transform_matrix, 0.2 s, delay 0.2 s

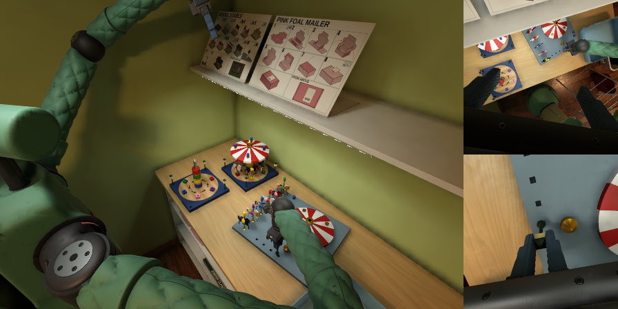R 631 -424 99, 1 0 -100, 100 -6 1, 16. L 740 -32 833, 12 -33 -94, -71 -69 15, 110. Base. Camera 88 -685 968, 60 55 -58, 66 -75 -4
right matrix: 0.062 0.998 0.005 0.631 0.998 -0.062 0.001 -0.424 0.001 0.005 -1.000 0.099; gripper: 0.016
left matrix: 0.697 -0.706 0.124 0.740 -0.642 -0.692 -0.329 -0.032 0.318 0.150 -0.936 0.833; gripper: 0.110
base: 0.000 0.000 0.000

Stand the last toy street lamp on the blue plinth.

right matrix: 0.090 0.996 -0.002 0.598 0.996 -0.090 0.002 -0.337 0.002 -0.002 -1.000 0.114; gripper: 0.000
left matrix: 0.697 -0.706 0.123 0.740 -0.642 -0.692 -0.331 -0.031 0.319 0.151 -0.936 0.833
